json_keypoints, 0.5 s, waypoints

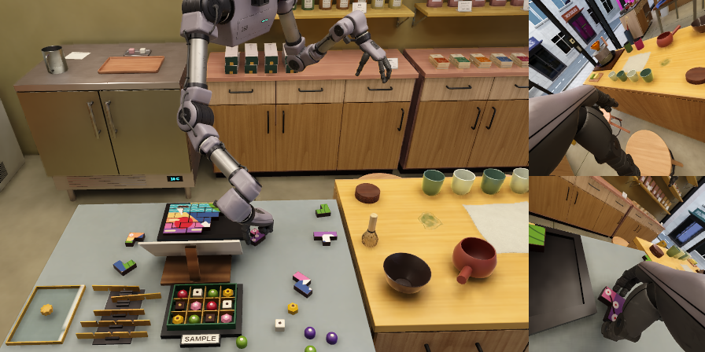R 391 -444 20, 0 0 -100, 14 99 0, 55, tips 15 12 124, 24 82 125, 5 82 125, -11 40 66, -27 38 59. L 419 321 311, 0 0 -100, -100 0 0, 96, tips 15 12 123, 26 -105 124, 5 -106 125, -16 -106 122, -40 -102 103. Base. Camera 995 -1250 953, -47 67 -57, 82 57 -1
{"right": {"points": [391.3, -443.6, 140.0, 385.4, -481.0, 20.2, 396.2, -407.2, 19.9], "thumb": [14.9, 12.1, 124.3], "index": [23.6, 81.5, 125.0], "middle": [5.0, 81.9, 125.2], "ring": [-11.3, 40.4, 65.7], "little": [-27.1, 37.7, 59.4]}, "left": {"points": [419.3, 320.3, 430.9, 361.0, 320.5, 311.0, 477.0, 321.0, 310.7], "thumb": [15.0, 12.0, 123.1], "index": [25.9, -105.4, 124.4], "middle": [5.0, -106.2, 125.3], "ring": [-16.1, -106.3, 121.7], "little": [-39.7, -102.0, 103.2]}, "base": [0.0, 0.0, 0.000]}

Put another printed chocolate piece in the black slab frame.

{"right": {"points": [391.3, -443.7, 141.2, 387.1, -469.7, 21.3, 394.6, -418.7, 21.1], "thumb": [15.3, 22.6, 123.5], "index": [23.2, 75.0, 124.8], "middle": [5.0, 75.1, 124.4], "ring": [-11.3, 40.4, 63.7], "little": [-27.4, 37.9, 58.1]}, "left": {"points": [419.4, 320.2, 430.4, 361.1, 320.5, 310.5, 477.1, 321.0, 310.3]}, "base": [0.1, -0.1, 0.000]}
